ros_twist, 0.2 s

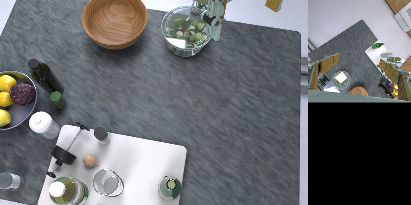R 681 38 483, 30 6 -95, 67 -72 17, 158. Camera 1081 -74 979, -35 -7 -94, -18 98 -1

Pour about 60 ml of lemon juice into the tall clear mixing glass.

twist: {linear: {x: 0.089, y: -0.060, z: -0.119}, angular: {x: 0.46, y: -0.22, z: 0.00}}
gripper: {position: 0.149}
